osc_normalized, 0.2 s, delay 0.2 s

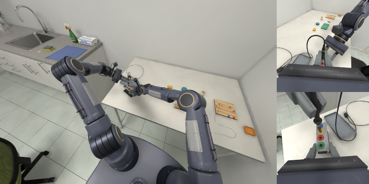R 491 351 64, 19 68 -70, 96 -27 -1, 40. L 497 386 173, 35 -77 -53, -91 -41 -1, 8. Camera 40 39 735, 55 30 -78, 48 -88 0

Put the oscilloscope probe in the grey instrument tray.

[0.000, 0.000, 0.000, 0.000, 0.000, 0.000, 0.46, 0.114, 0.056, -0.023, 0.222, 0.044, -0.046, 1.00]
